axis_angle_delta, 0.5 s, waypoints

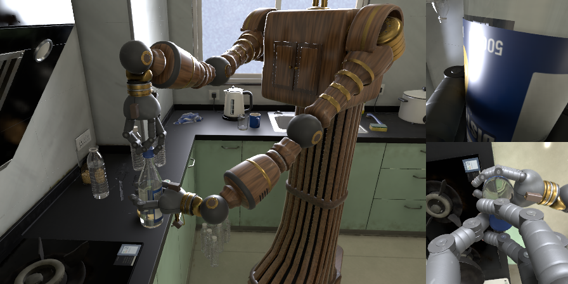R 726 -51 394, 0 0 -100, -67 74 0, 24, tips 0 -17 145, 23 -13 139, 0 25 148, -23 -13 139. L 741 -88 244, 46 -89 0, 89 46 0, 12, tips 0 31 143, 23 2 145, 0 1 145, -23 0 145. Camera 1058 611 714, -60 -70 -39, -76 65 -1

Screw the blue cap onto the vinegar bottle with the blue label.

right position: -0.5 -0.3 0.2; rotation: 0.00 0.00 -1.00 37.3; gripper: 1.0; thumb: 0.0 2.2 -1.0; index: 0.0 0.1 0.0; middle: 0.0 -3.8 -1.7; ring: 0.0 0.0 0.0
left position: -0.3 0.0 0.0; rotation: -0.81 0.54 0.24 0.2; gripper: 0.0; thumb: 0.0 -0.9 -0.1; index: 0.0 0.9 -0.4; middle: 0.0 1.0 -0.5; ring: 0.0 1.1 -0.5
